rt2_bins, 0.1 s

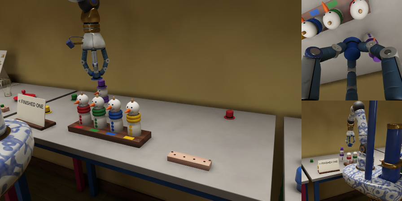R 407 -227 218, 0 1 -100, 95 31 0, 24, tips 0 -19 146, 18 11 146, -16 9 146. Base. Camera -455 -538 392, 94 12 -31, 11 -99 -4

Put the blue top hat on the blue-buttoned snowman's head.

0 114 115 130 128 128 131 240 128 128 128 128 128 128 128 128 128 128 128 128
